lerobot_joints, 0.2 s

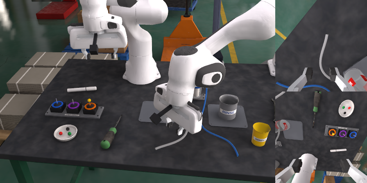R joints -9 -38 -15 162 -11 55 -14, 359 -488 271, 0 0 -100, 0 -100 0, 80. L joints 26 59 34 79 -40 46 20, 535 -227 76, 9 -11 -99, -78 -63 0, 35. Camera 1321 -285 736, -84 -7 -54, -5 100 -5
{"right_j1.pos": -8.9, "right_j2.pos": -37.6, "right_j3.pos": -15.1, "right_j4.pos": 162.3, "right_j5.pos": -11.1, "right_j6.pos": 55.1, "right_j7.pos": -14.5, "right_grip.pos": 100, "left_j1.pos": 25.7, "left_j2.pos": 58.6, "left_j3.pos": 34.1, "left_j4.pos": 78.5, "left_j5.pos": -39.8, "left_j6.pos": 46.1, "left_j7.pos": 19.8, "left_grip.pos": 43}

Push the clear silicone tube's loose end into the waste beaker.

{"right_j1.pos": -8.9, "right_j2.pos": -37.6, "right_j3.pos": -15.1, "right_j4.pos": 162.2, "right_j5.pos": -11.0, "right_j6.pos": 55.1, "right_j7.pos": -14.5, "right_grip.pos": 100, "left_j1.pos": 25.8, "left_j2.pos": 59.1, "left_j3.pos": 33.8, "left_j4.pos": 78.7, "left_j5.pos": -40.1, "left_j6.pos": 45.0, "left_j7.pos": 19.7, "left_grip.pos": 43}
